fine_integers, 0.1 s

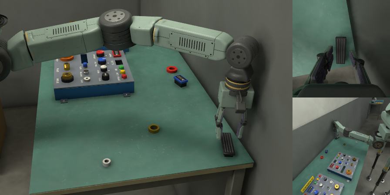R 768 -405 52, -1 0 -100, 83 -55 -1, 46. Base. Camera 148 -992 664, 43 74 -52, 87 -50 1
76801,-40458,5232,-27628,-14860,109,4611,0,0,0

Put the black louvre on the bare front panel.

76984,-40515,4814,-27701,-14857,68,4611,-15,-3,1
